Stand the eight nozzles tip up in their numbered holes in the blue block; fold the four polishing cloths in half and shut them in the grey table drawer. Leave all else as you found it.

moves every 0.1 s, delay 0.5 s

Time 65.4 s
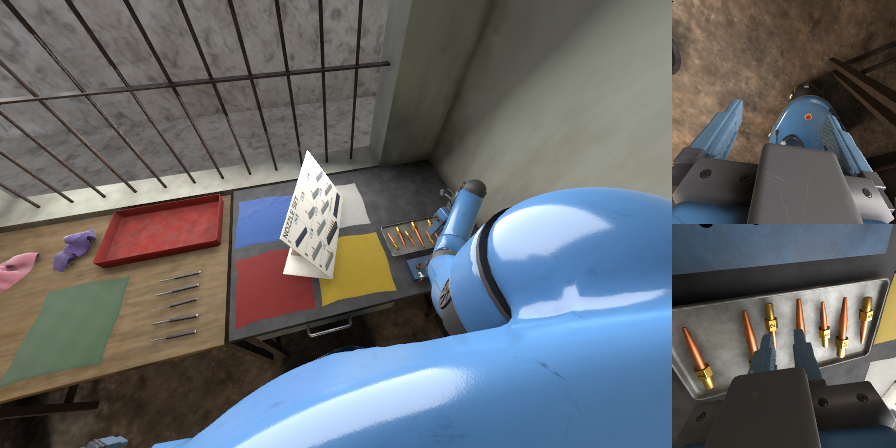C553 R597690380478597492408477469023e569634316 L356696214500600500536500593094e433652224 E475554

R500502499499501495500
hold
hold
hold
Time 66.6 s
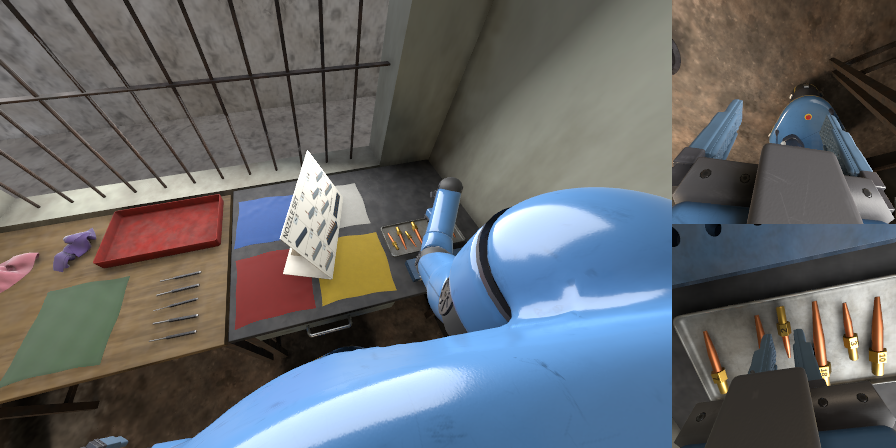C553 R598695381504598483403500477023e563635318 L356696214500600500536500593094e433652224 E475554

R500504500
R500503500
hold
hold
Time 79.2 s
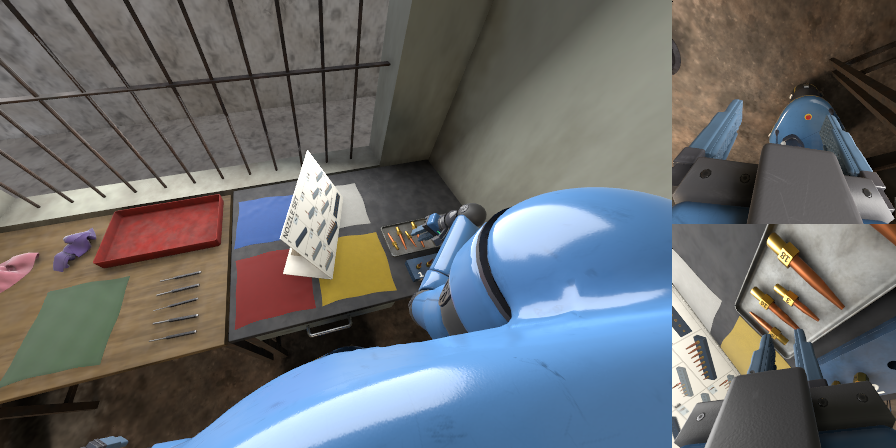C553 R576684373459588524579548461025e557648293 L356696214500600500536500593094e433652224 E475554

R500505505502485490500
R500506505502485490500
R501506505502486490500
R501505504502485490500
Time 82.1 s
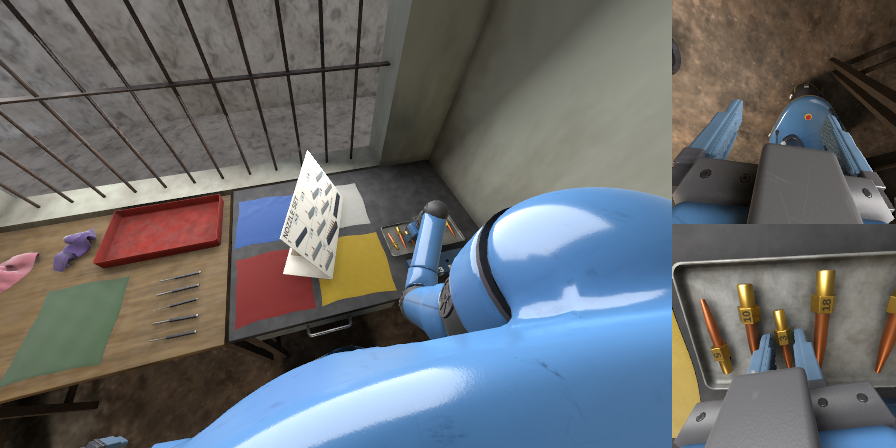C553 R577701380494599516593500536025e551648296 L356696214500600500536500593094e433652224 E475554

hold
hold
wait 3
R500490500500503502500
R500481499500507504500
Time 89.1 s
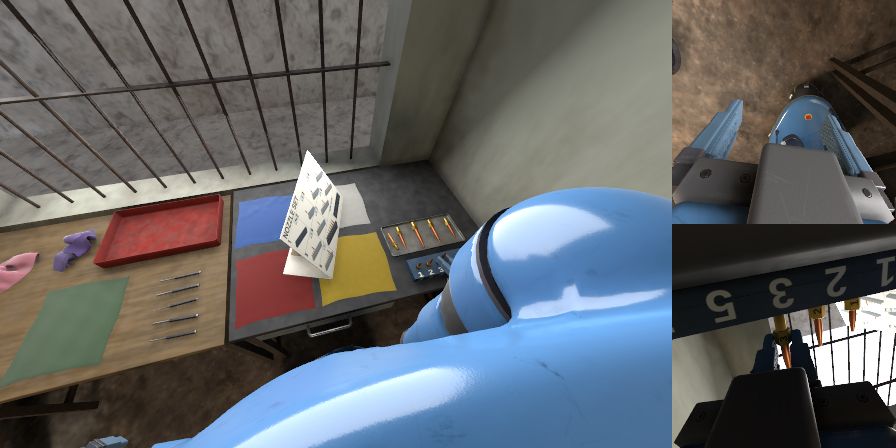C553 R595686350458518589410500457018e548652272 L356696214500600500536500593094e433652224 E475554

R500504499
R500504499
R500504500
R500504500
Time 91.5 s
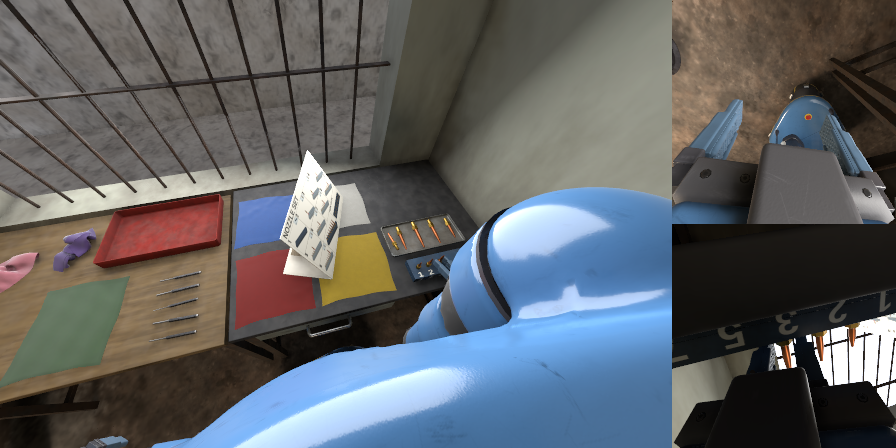C553 R595691350458517589410500457026e550652273 L356696214500600500536500593094e433652224 E475554

R503495495
R504493492
R505491490
R503482490
R500473492499499500500
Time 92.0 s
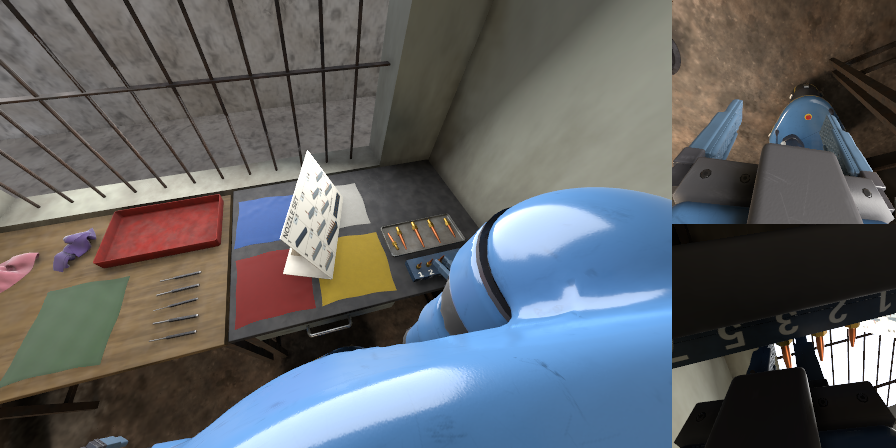C553 R595691350458517589410500457026e550652273 L356696214500600500536500593094e433652224 E475554

R494466496498498501500
R488465501496497501500
R483476505492494501500
R482488508488491502500
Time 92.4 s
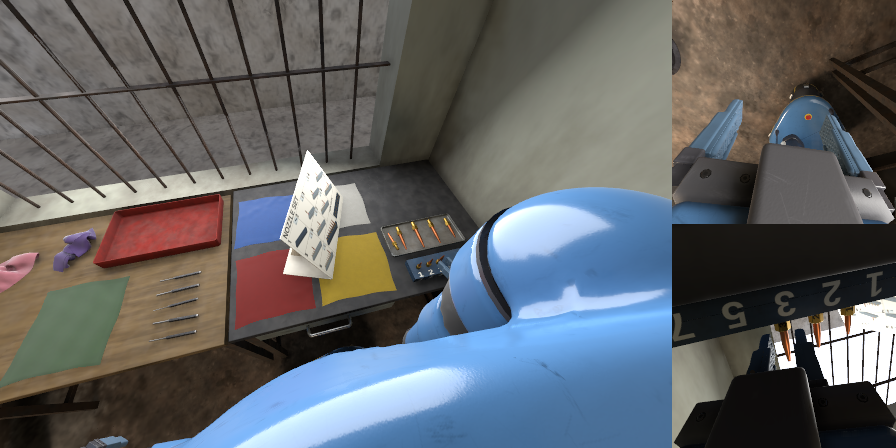C553 R597688347458517589410500457026e550652272 L356696214500600500536500593094e433652224 E475554

R483495509485490502500
R483499510484490501500
R483502511484491499500
R483503511483492498500
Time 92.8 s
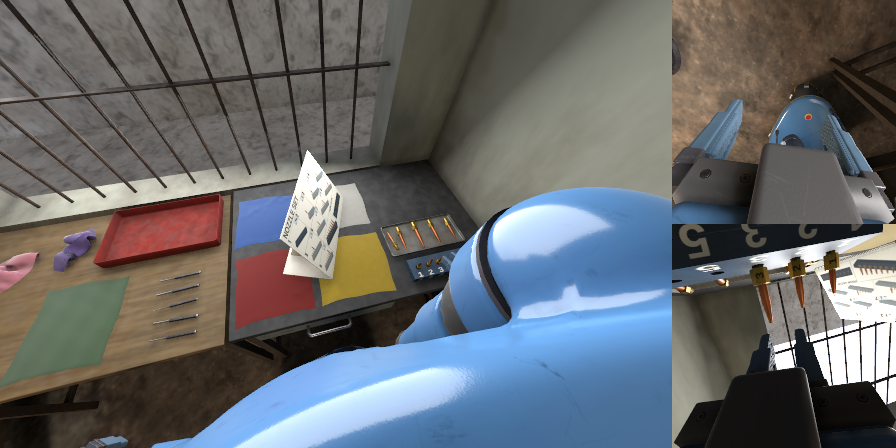C553 R595675345456520587411498455026e545652271 L356696214500600500536500593094e433652224 E475554

R483505510483493497500
R483506511483495496500
R483507512483496495500
R484508513484496493500
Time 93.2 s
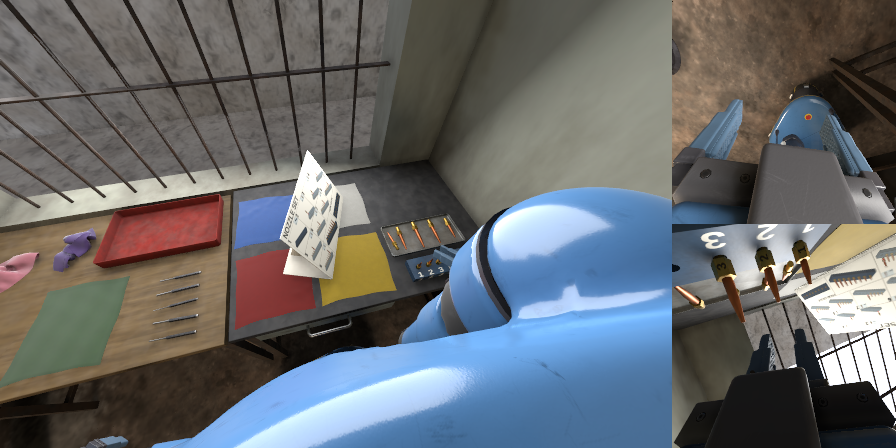C553 R586672350442539572419483444026e547652272 L356696214500600500536500593094e433652224 E475554

R484509513484497492500
R484510513484498491500
R484511513485499489500
R485511514486500488500
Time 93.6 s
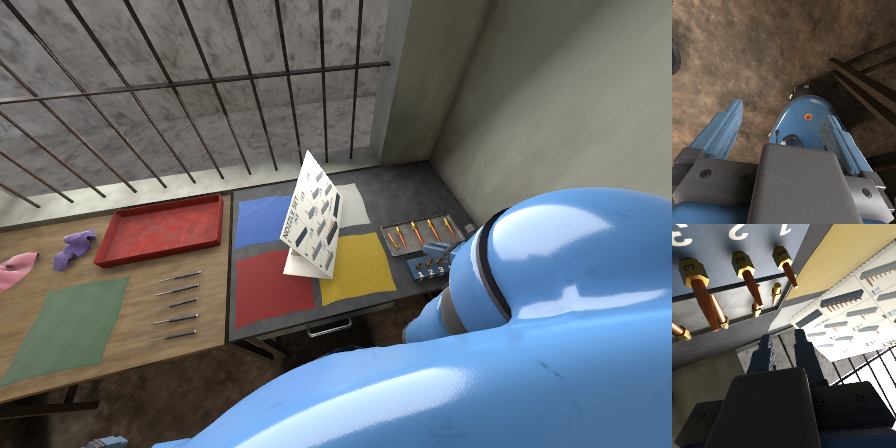C553 R579674354439557555423473442026e550652276 L356696214500600500536500593094e434652224 E475554

R485511515487500487500
R486512515488500486500
R487512514489501486500
R488513513489502486500
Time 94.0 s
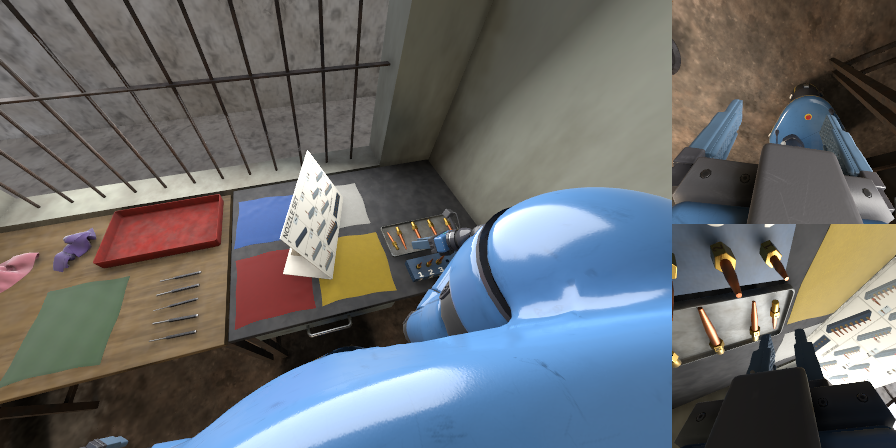C553 R571679361446577533422468447026e552651281 L356696214500600500536500593094e433652224 E475554

R489512513489502486500
R489512512489502485500
R491512511489503485500
R494511509490503486500
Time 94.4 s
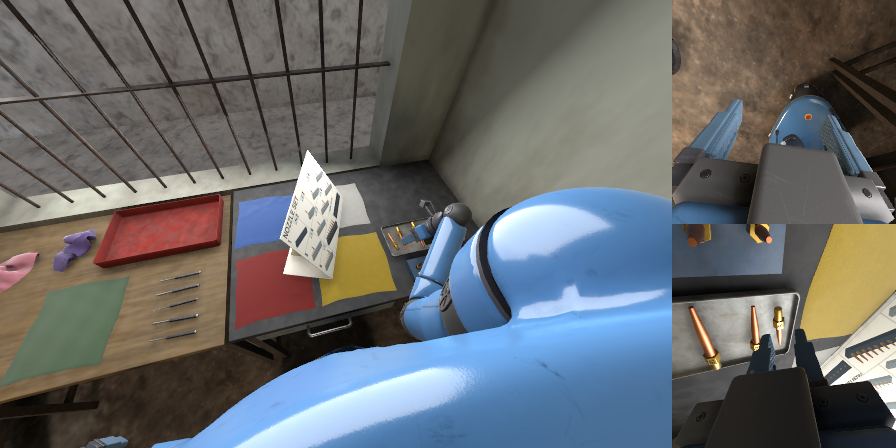C553 R565684367463592516415474453026e551650288 L356696214500600500536500593094e433652224 E475554

R497508506492503488500
R499506503494503490500
R500504501496502493500
R501503499497502496500
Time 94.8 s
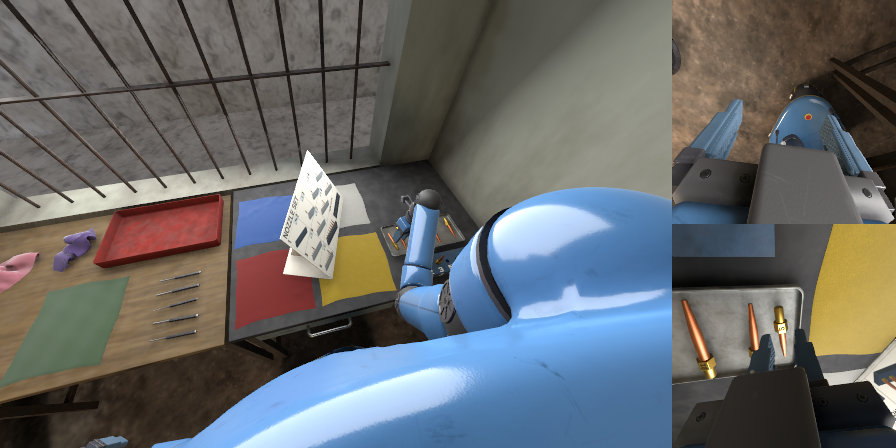C553 R560690373485599500410486459026e549648296 L356696214500600500536500593094e433652224 E475554

R501501499499501498500
R500500500500500499500
hold
hold
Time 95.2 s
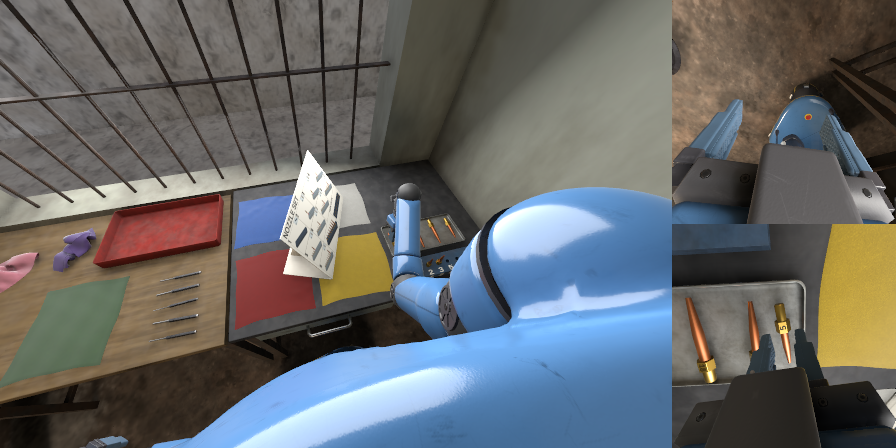C553 R558693375502599489406498465026e546646303 L356696214500600500536500593094e434652224 E475554

R500502500500500500497
R500505501
R499508500
R499509500
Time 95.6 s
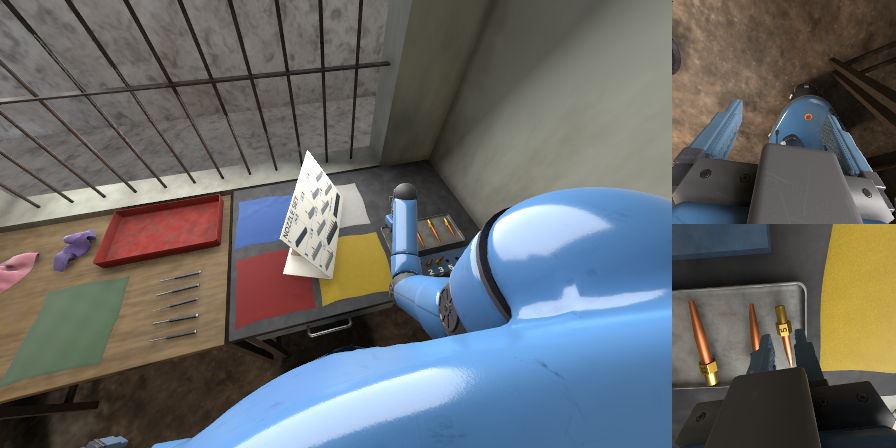C553 R559694375505599487406500466026e545645304 L356696214500600500536500593094e433652224 E475554

R500508500
R500508500
R500508500
R500507500
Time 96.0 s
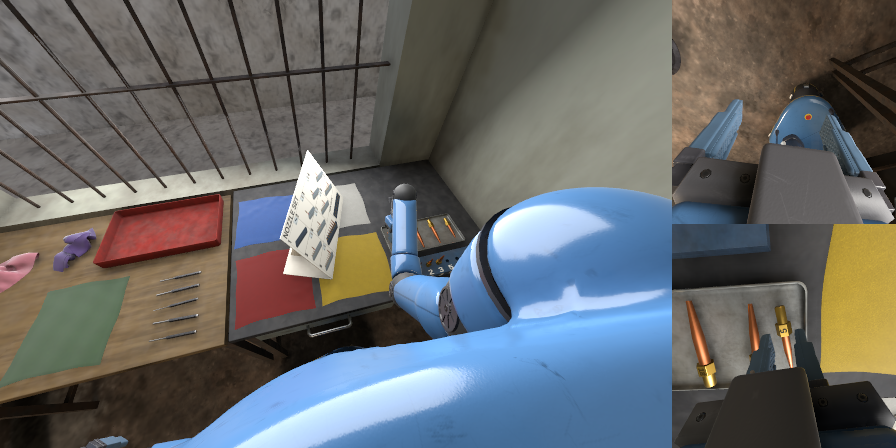C553 R558695376505599487406500466024e545645304 L356696214500600500536500593094e433652224 E475554

R500505500
R500503500
hold
hold
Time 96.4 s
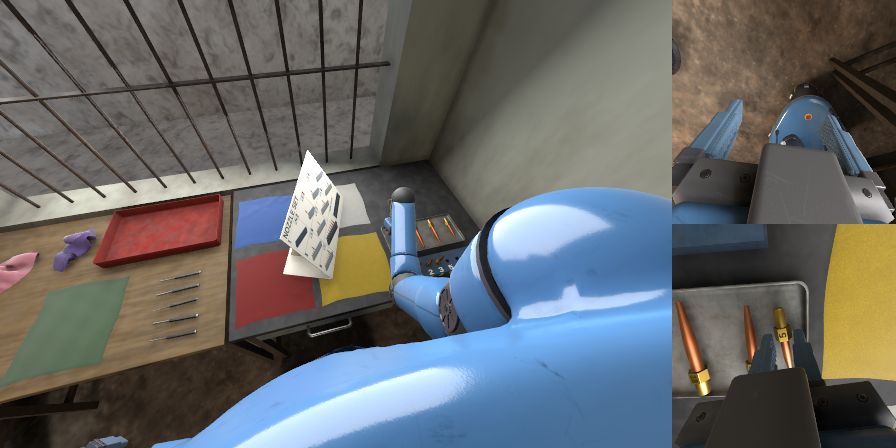C553 R558699375505599487406500466023e545645304 L356696214500600500536500593094e433652224 E475554

R500500500500500501477
hold
hold
hold
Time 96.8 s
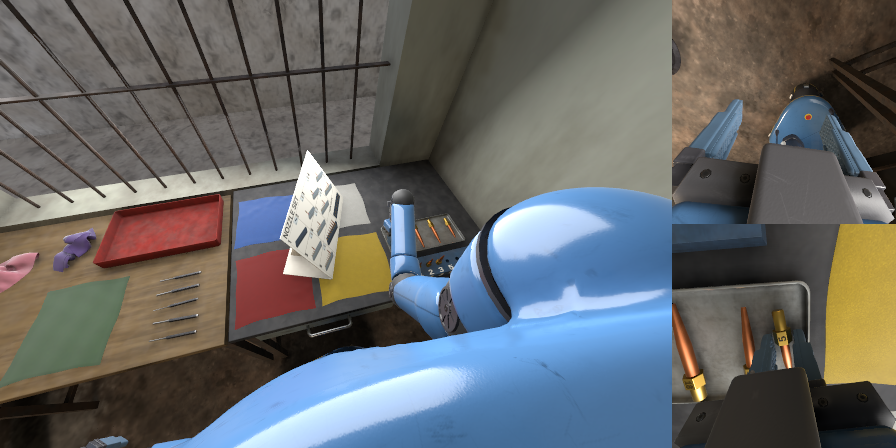C553 R558701375505599487406500466023e545645304 L356696214500600500536500593094e433652224 E475554

hold
hold
R500492500501499503500
R499483500503498508500
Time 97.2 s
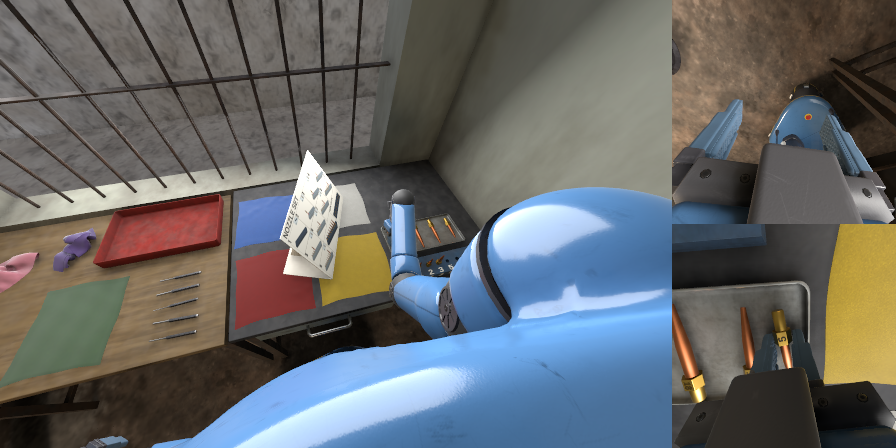C553 R558702375504599487406499466021e545645304 L356696214500600500536500593094e433652224 E475554

R501478499505497512500
R503476498507497515500
R505478497509498515500
R508481497511499514500
R509484497513500513500
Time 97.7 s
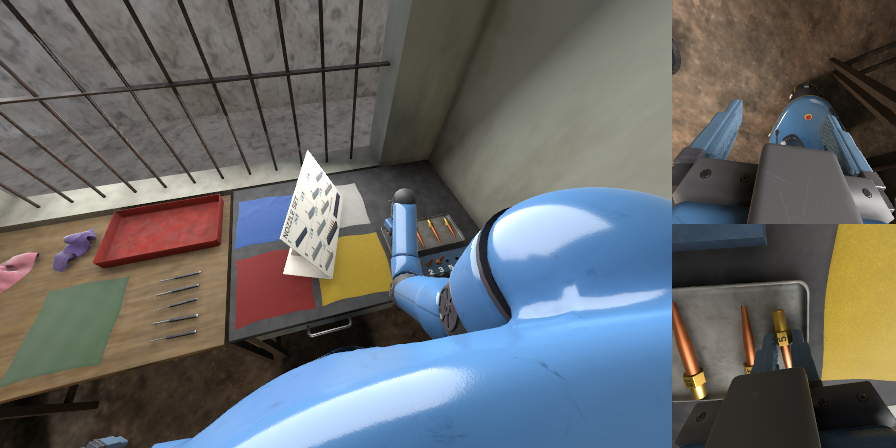C553 R558699375501599488406497465019e546645304 L356696214500600500536500593094e434652224 E475554

R510485496514501511500
R512486496515502510500
R513488496516503509500
R513489496516504508500
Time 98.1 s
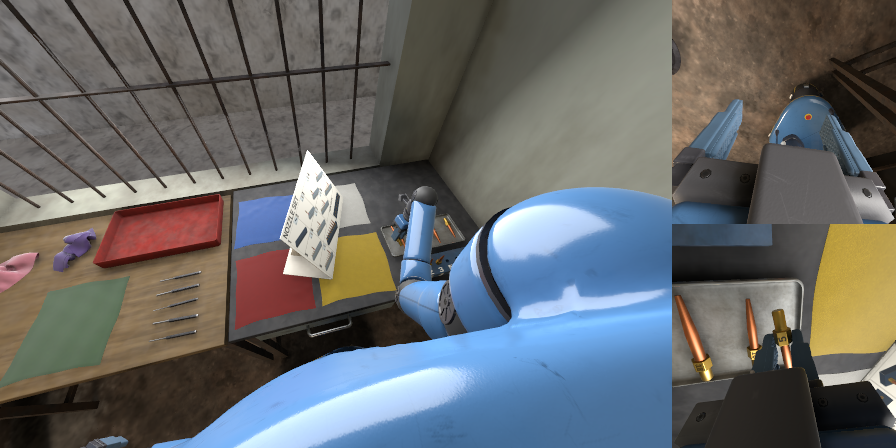C553 R560689375480598500410482460019e549647300 L356696214500600500536500593094e433652224 E475554

R514489496516505507500
R516490496517505506500
R517490495517506505500
R517491494516507504500
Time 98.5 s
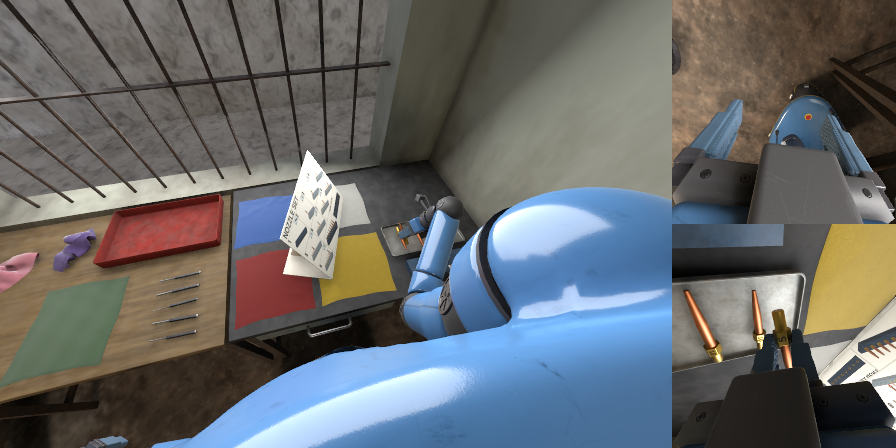C553 R565683373464591522413476457019e551649292 L356696214500600500536500593094e433652224 E475554

R518492494516507504500
R520492493517507504500
R521492492517507503500
R522494491517506502500
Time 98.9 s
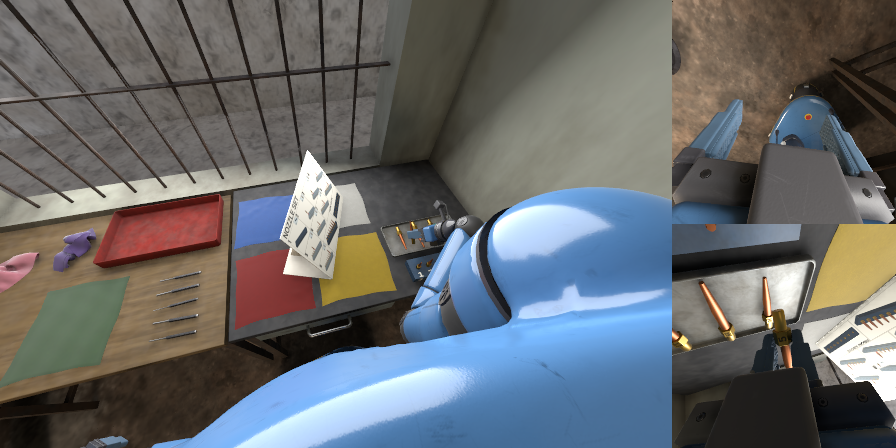C553 R571678371458578547412479457019e550651282 L356696214500600500536500593094e433652224 E475554

R523495490517506502500
R524495489518505502500
R525497488518504502500
R525499488518503501500
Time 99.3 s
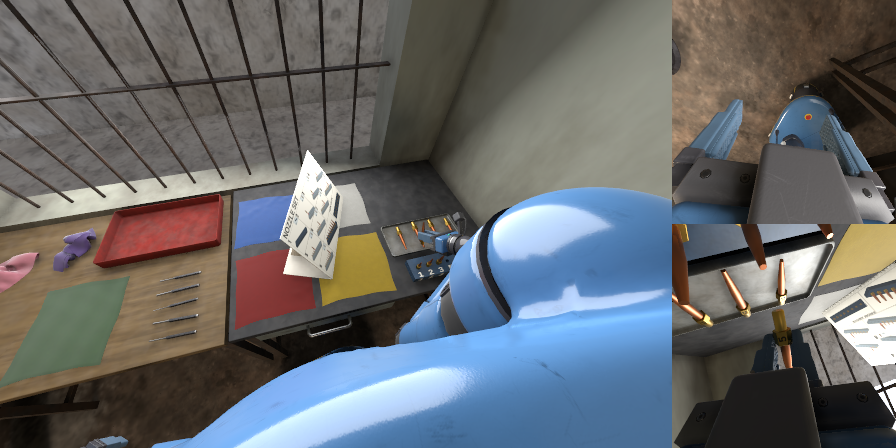C553 R580675368461560569409484462019e546652274 L356696214500600500536500593094e433652224 E475554

R525502487517503500500
R526509485514502499500
R526516483510501499500
R519520486506501499500
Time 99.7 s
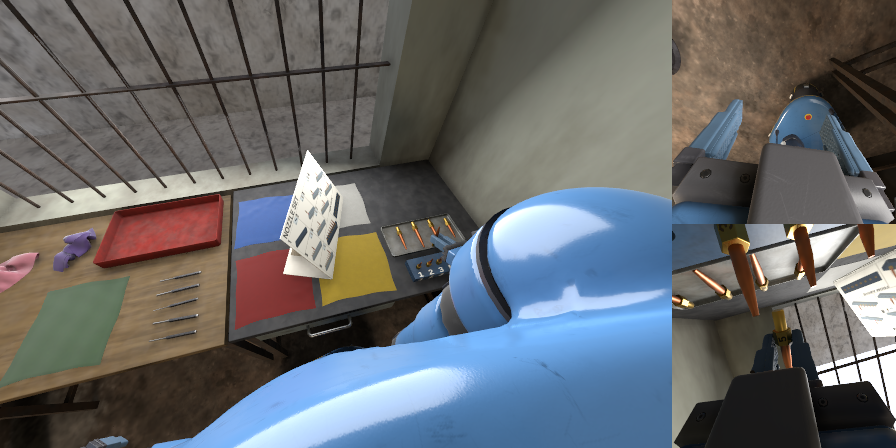C553 R590672363465538586406491466019e543652271 L356696214500600500536500593094e433652224 E475554

R510522490
R504519494
R501512497
R499506499
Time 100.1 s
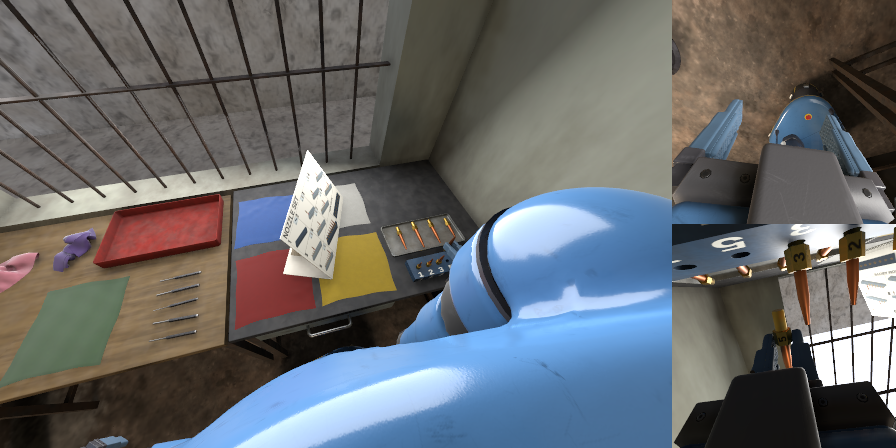C553 R602675357469516594405499468019e546652271 L356696214500600500536500593094e433652224 E475554

hold
hold
hold
hold
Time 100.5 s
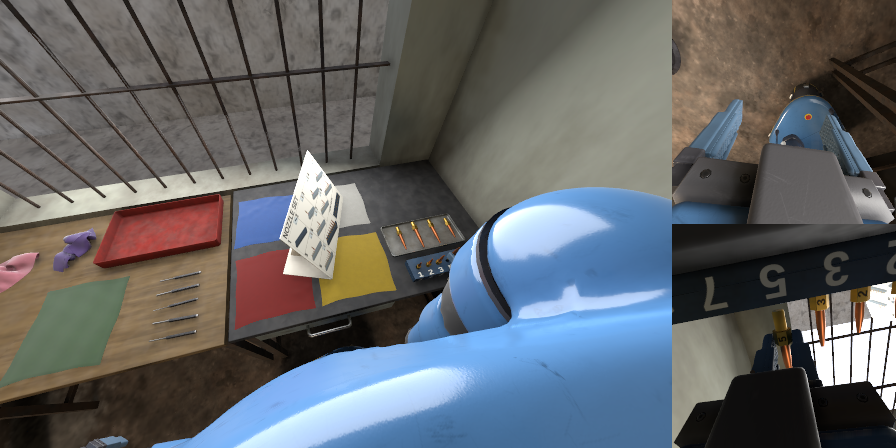C553 R606684353470513594405501469019e551652273 L356696214500600500536500593094e433652224 E475554

R500500499
R500502499
R500503500
R500503500
R500504500
R500504500
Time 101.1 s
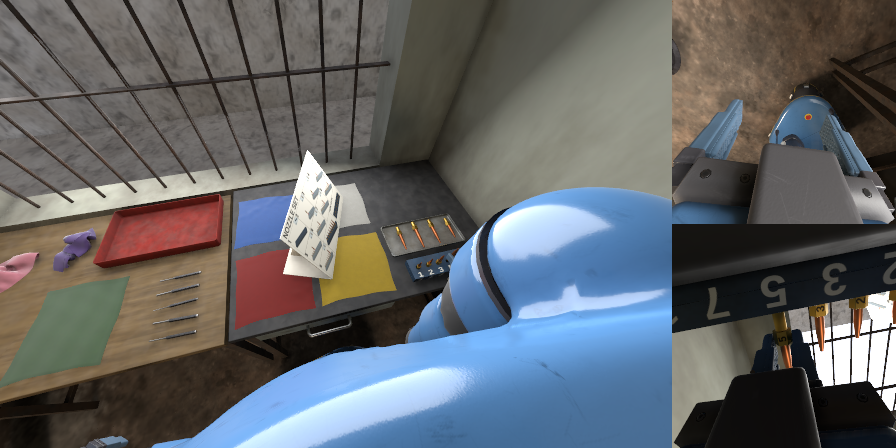C553 R606685353469514594405501469019e552652273 L356696214500600500536500593094e433652224 E475554

R500504500
R500504500
R500504500
R500504500
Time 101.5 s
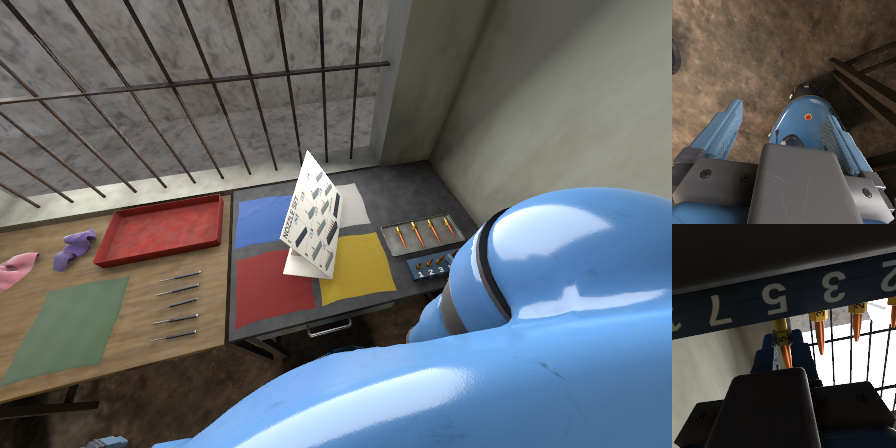C553 R606686352469514594405501469019e552652273 L356696214500600500536500593094e433652224 E475554

R500504500
R500504500
R500504499
R500504499
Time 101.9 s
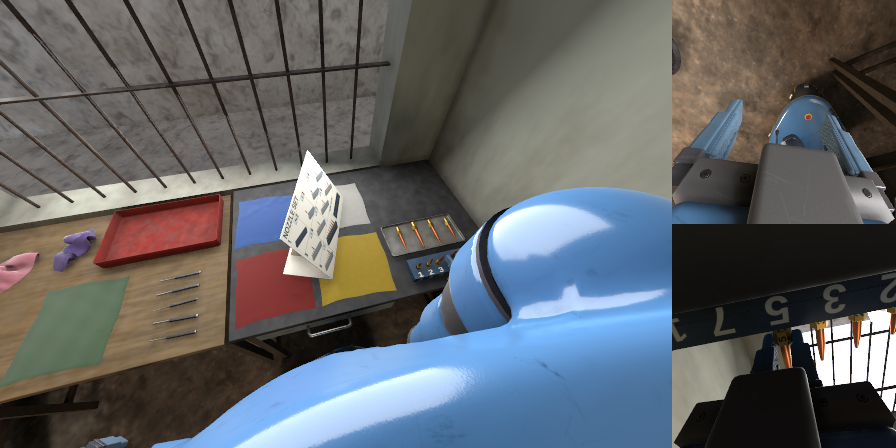C553 R606688353469514594405501469019e553652273 L356696214500600500536500593094e433652224 E475554

R500503500
R500505500
R500507500
R500500501
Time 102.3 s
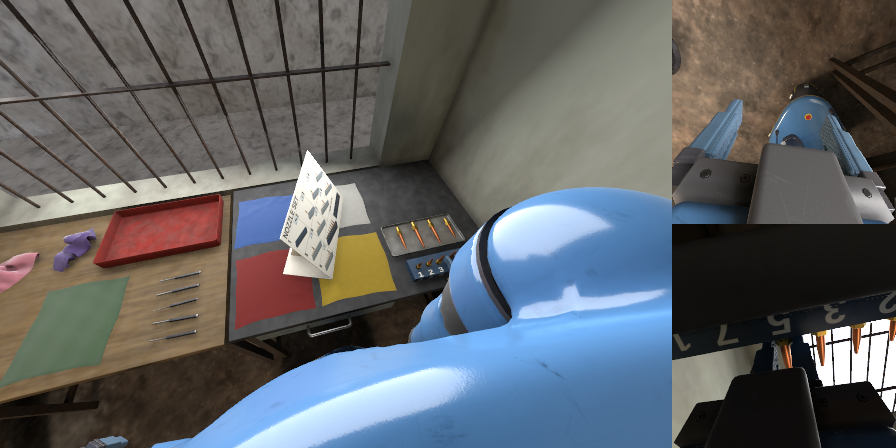C553 R606690353469514594405501469019e554651273 L356696214500600500536500593094e433652224 E475554

hold
hold
hold
R500500499
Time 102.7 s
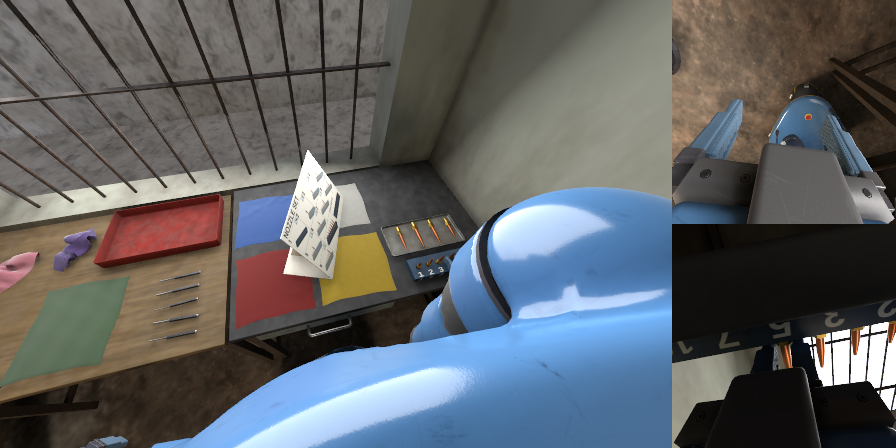C553 R606691353469512594405501469019e555651274 L356696214500600500536500593094e434652225 E475554

hold
R500500500500500500510
R500500500500500500507
hold
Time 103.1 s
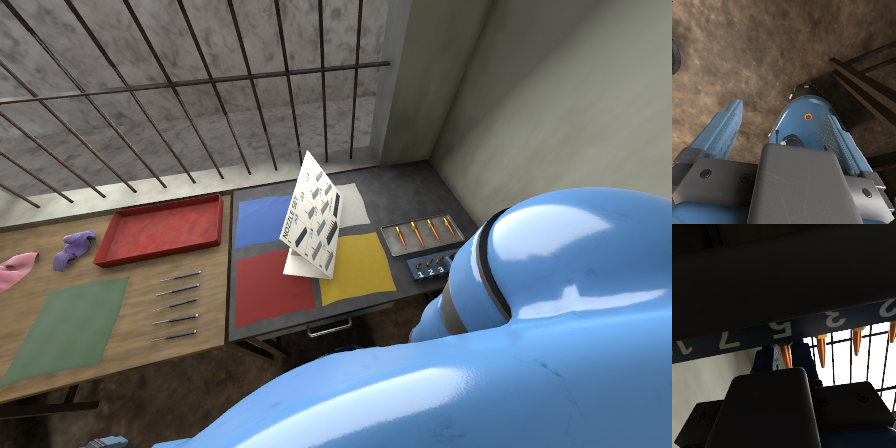C553 R605691352469514594405500469019e554651273 L356696214500600500536500593094e433652224 E475554

hold
R500500500
hold
hold
